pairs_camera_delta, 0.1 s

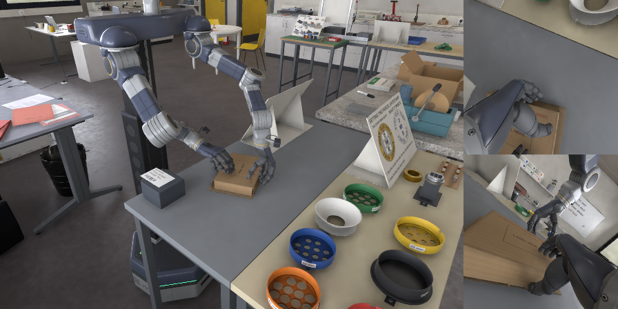R -29 64 1261, 40 89 20, 73 -18 -66, 69, tips 12 1 124, 21 85 126, 4 86 125, -12 86 122, -28 88 110. L 98 94 1177, -48 86 19, -75 -29 -59, 62, tips 15 -9 124, 21 -85 125, 4 -86 125, -12 -87 122, -25 -89 109. Base. Camera 730, 1 -86 -50

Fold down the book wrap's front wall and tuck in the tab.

R: position x=+8 y=+3 z=-3 rotation rx=+0.8 ry=-0.1 rz=+0.8 grip=-14 thumb thumb_x=+5 thumb_y=+10 thumb_z=+1 index index_x=+1 index_y=-1 index_z=-1 middle middle_x=+0 middle_y=+0 middle_z=+0 ring ring_x=+0 ring_y=+0 ring_z=+0 little little_x=+0 little_y=+0 little_z=+0 | L: position x=-2 y=+1 z=+1 rotation rx=+0.1 ry=-0.5 rz=+0.1 grip=+1 thumb thumb_x=+0 thumb_y=+0 thumb_z=+0 index index_x=+0 index_y=+1 index_z=+0 middle middle_x=+0 middle_y=+0 middle_z=+0 ring ring_x=+0 ring_y=+1 ring_z=+0 little little_x=-7 little_y=-5 little_z=-3 | base forward=+0 left=+0 turn_left=+0.0
